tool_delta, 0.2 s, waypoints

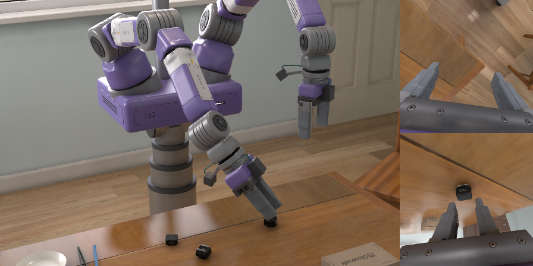R 144 646 1209, 61 76 -21, 33 0 94, 33. L 276 549 1458, 0 100 1, 57 0 82, 94. Camera 691, -1 36 93, 100 2 0

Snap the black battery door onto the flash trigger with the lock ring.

R500500500500500500467 L500500500
